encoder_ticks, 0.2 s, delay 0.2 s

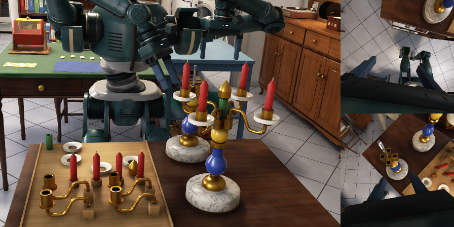R joints 133 11 -122 100 -59 37 19, 466 71 220, 30 43 -85, 82 -57 0, 62. L joints 136 77 -99 135 -56 107 -117, 259 282 253, 0 0 -100, 0 -100 0, 110. Torso joints 321. Base. Camera 1524 -162 543, -91 21 -36, 19 98 7
3564,2176,659,3182,1381,2469,2261,62,3598,2920,924,3582,1410,3270,713,110,321,0,0,2048

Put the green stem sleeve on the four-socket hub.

3472,2422,681,3277,1370,2509,1954,34,3598,2920,924,3582,1411,3270,714,110,321,0,0,2048
